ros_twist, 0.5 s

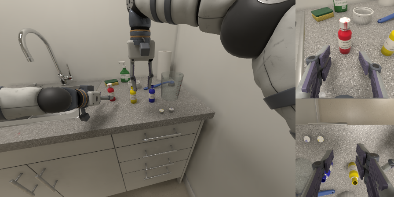R 480 -71 154, 0 0 -100, 1 100 0, 46. L 582 104 61, 84 -29 -45, -33 -94 0, 58. Camera 124 -18 297, 85 -18 -50, -21 -98 0

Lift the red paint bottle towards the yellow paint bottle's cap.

right_twist: {linear: {x: -0.001, y: 0.001, z: 0.001}, angular: {x: 0.00, y: 0.00, z: -0.58}}
right_gripper: {position: 0.046}
left_twist: {linear: {x: 0.050, y: -0.018, z: -0.014}, angular: {x: 0.00, y: 0.00, z: 0.00}}
left_gripper: {position: 0.057}
